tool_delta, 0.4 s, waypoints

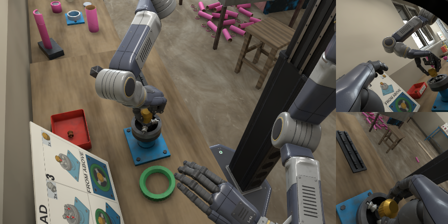R -25 609 522, 0 100 0, 62 0 78, 29, tips 15 25 124, 24 69 126, 6 68 125, -10 43 56, -22 42 51. L 109 555 266, -53 65 54, 58 74 -33, 96, tips 15 26 114, 21 -121 115, 4 -121 116, -13 -121 112, -29 -118 92. Base. Camera 761, 5 75 66, 100 -6 0

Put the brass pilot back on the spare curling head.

R500500508500500500485t502520494i498489497m500491497r500500500l500500500 L500500500t500501499i500500500m500500500r500500500l500500500 B500500500
